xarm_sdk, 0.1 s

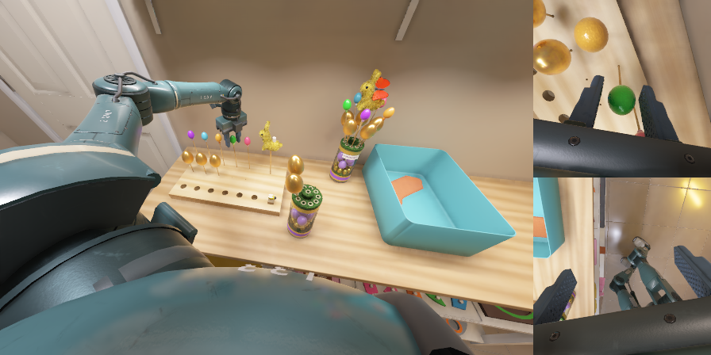R 409 -378 484, -1 0 -100, -70 -72 1, 110. L 507 536 172, 2 14 -99, 99 -17 -1, 41. Base. Head 37 46. Camera 94 49 599, 56 42 -72, 60 -80 0
right.set_servo_cartesian([409.2, -377.5, 484.4, 179.6, 0.2, -44.2])
right.set_gripper_position(850)
left.set_servo_cartesian([506.9, 535.9, 171.7, -179.7, -8.4, 80.3])
left.set_gripper_position(314)
base.move(0.0, 0.0, 0.0)
head.move(37.0, 45.9)

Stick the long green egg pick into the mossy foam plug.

right.set_servo_cartesian([409.3, -377.2, 484.2, 179.6, 0.2, -44.2])
left.set_servo_cartesian([507.2, 536.0, 171.9, -179.7, -8.4, 80.3])
left.set_gripper_position(191)
base.move(0.0, -0.1, 0.0)
